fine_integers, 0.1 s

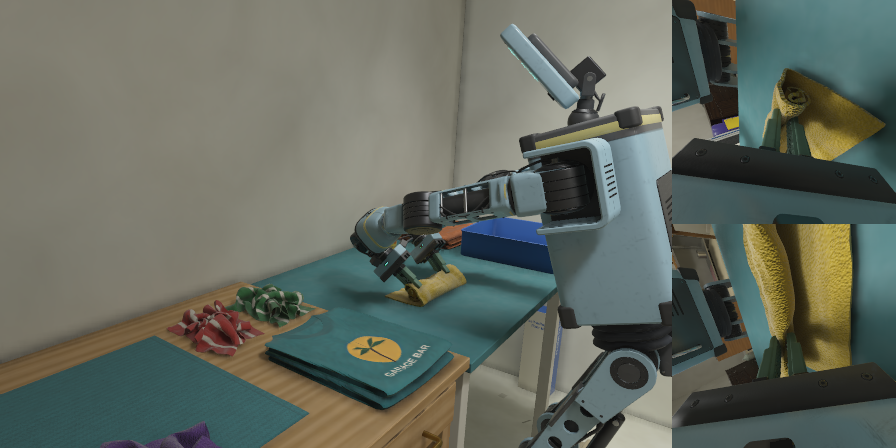R 453 -77 844, -75 19 -63, 64 0 -77, 10. L 456 93 843, -76 -21 -62, 63 1 -77, 10. Base. Camera -260 1378 1381, 60 -76 -24, -78 -63 2
45304,-7738,84380,-17204,-15672,6116,1008,45649,9297,84251,-16532,-18365,10027,967,0,0,0

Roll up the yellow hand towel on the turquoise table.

44591,-7722,84946,-17134,-15487,6258,561,44862,9288,84815,-16371,-18245,10142,593,9,-9,1
